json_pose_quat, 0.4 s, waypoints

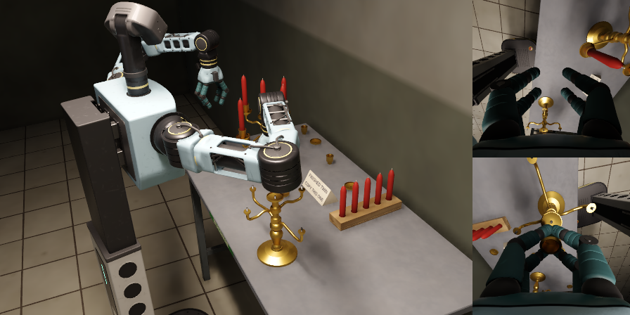R 348 -221 1068, 0 0 -100, -95 31 0, 0, tips 20 -5 130, 19 7 130, -19 7 130, -19 -8 130. L 381 217 1140, 0 0 -100, 100 2 0, 32, tips 18 24 131, 19 -24 131, -19 -24 131, -19 24 131. Base. Camera -322 -1250 1828, 41 77 -50, 86 -50 -7
{"right": {"position": [0.348, -0.221, 1.068], "rotation": [0.000, 0.588, -0.809, 0.000], "gripper": 0.000, "thumb": [0.020, -0.005, 0.130], "index": [0.019, 0.007, 0.130], "middle": [-0.019, 0.007, 0.130], "ring": [-0.019, -0.008, 0.130]}, "left": {"position": [0.381, 0.217, 1.140], "rotation": [0.001, -0.701, -0.713, 0.001], "gripper": 0.032, "thumb": [0.018, 0.024, 0.131], "index": [0.019, -0.024, 0.131], "middle": [-0.019, -0.024, 0.131], "ring": [-0.019, 0.024, 0.131]}, "base": [0.000, 0.000, 0.000]}

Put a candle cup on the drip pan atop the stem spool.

{"right": {"position": [0.347, -0.222, 1.047], "rotation": [0.000, 0.646, -0.763, -0.004], "thumb": [0.019, 0.005, 0.125], "index": [0.019, -0.010, 0.122], "middle": [-0.019, -0.010, 0.122], "ring": [-0.019, 0.008, 0.122]}, "left": {"rotation": [0.000, -0.702, -0.712, 0.000], "gripper": 0.033, "index": [0.019, -0.024, 0.132], "middle": [-0.019, -0.025, 0.131]}}
